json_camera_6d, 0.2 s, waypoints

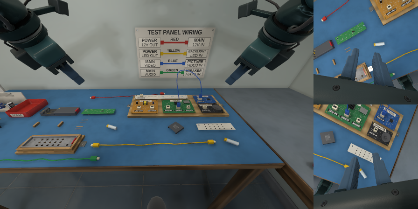R 228 -81 333, -2 40 92, 75 -60 28, 26. L -234 -80 325, 4 39 92, 76 59 -28, 26. Base. Head 0 34. Camera 1183, 0 -83 -56
{"right": {"position": [0.228, -0.081, 0.333], "rotation": [-0.662, -0.693, 0.285, 0.749, -0.600, 0.281], "gripper": 0.026}, "left": {"position": [-0.234, -0.080, 0.325], "rotation": [0.654, -0.704, 0.276, 0.755, 0.591, -0.284], "gripper": 0.026}, "base": [0.000, 0.000, 0.000], "head": [-0.001, 0.600]}

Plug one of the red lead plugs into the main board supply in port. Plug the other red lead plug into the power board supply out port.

{"right": {"position": [0.228, -0.081, 0.333], "rotation": [-0.662, -0.693, 0.285, 0.749, -0.600, 0.281], "gripper": 0.026}, "left": {"position": [-0.234, -0.080, 0.325], "rotation": [0.654, -0.704, 0.276, 0.755, 0.591, -0.284], "gripper": 0.026}, "base": [0.008, 0.007, 0.000], "head": [-0.001, 0.600]}
